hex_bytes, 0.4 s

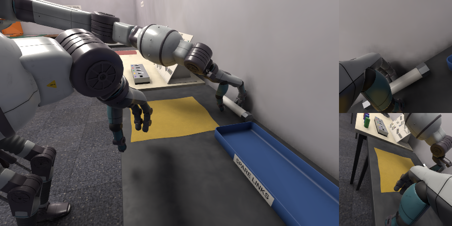R -105 284 392, 0 100 1, 36 -1 93, 74, tips 22 11 153, 30 105 155, 6 105 155. L 258 330 664, 18 98 5, -95 19 -25, 54, tips 21 -20 153, 30 -95 155, 6 -95 155. Base. Camera 1157, 0 48 87, 100 1 0

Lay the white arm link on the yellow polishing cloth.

8008008008008008005FE8008008008008008008008008007F380B8198008008009B67FF7CD8007FF80F8018007DC800800800800
